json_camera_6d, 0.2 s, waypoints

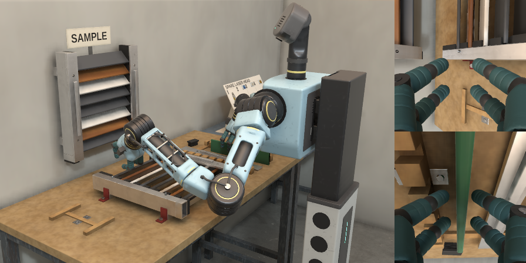R 140 66 2009, -29 85 44, -55 22 -80, 24, tips 19 -20 130, 19 20 131, -19 20 131, -19 -20 131. L -232 85 1434, -31 42 85, 59 79 -17, 26, tips 19 21 131, 19 -21 131, -19 -21 131, -19 21 131. Base. Camera 694, 1 -96 -29
{"right": {"position": [0.140, 0.066, 2.009], "rotation": [0.779, 0.478, -0.405, -0.553, 0.220, -0.803], "gripper": 0.024, "thumb": [0.019, -0.020, 0.130], "index": [0.019, 0.020, 0.131], "middle": [-0.019, 0.020, 0.131], "ring": [-0.019, -0.020, 0.131]}, "left": {"position": [-0.232, 0.085, 1.434], "rotation": [0.745, -0.448, 0.494, 0.588, 0.791, -0.170], "gripper": 0.026, "thumb": [0.019, 0.021, 0.131], "index": [0.019, -0.021, 0.131], "middle": [-0.019, -0.021, 0.131], "ring": [-0.019, 0.021, 0.131]}, "base": [0.000, 0.000, 0.000]}

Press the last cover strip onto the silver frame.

{"right": {"position": [0.141, 0.043, 2.002], "rotation": [0.779, 0.479, -0.405, -0.554, 0.222, -0.802], "gripper": 0.020, "thumb": [0.019, -0.017, 0.130], "index": [0.019, 0.016, 0.131], "middle": [-0.019, 0.016, 0.131], "ring": [-0.019, -0.017, 0.131]}, "left": {"position": [-0.232, 0.085, 1.434], "rotation": [0.745, -0.449, 0.494, 0.589, 0.790, -0.170], "gripper": 0.026, "thumb": [0.019, 0.021, 0.132], "index": [0.019, -0.021, 0.131], "middle": [-0.019, -0.021, 0.131], "ring": [-0.019, 0.021, 0.131]}, "base": [0.000, 0.000, 0.000]}
